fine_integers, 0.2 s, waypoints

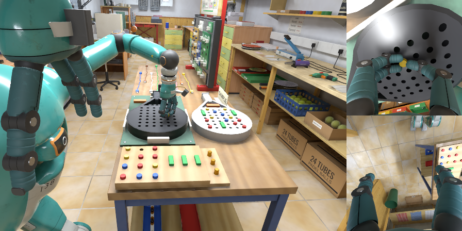R 353 -262 309, 0 0 -100, 0 100 0, 126, tips 0 -75 146, 12 74 147, -12 74 147. L 444 339 40, 0 1 -100, -38 -93 -1, 6, tips 0 12 129, 12 -10 131, -12 -11 131. Base. Camera 485 -477 445, -2 90 -44, 100 4 4
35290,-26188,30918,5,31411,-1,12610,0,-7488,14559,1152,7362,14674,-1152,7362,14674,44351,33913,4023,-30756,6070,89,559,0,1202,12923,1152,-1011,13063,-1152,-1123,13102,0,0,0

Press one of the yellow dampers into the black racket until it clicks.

35288,-26190,30920,5,31411,1,12610,0,-7487,14559,1151,7361,14675,-1152,7361,14675,44349,33857,3415,-30759,6069,92,0,0,87,12260,1152,-1,12429,-1152,129,12336,2,0,0
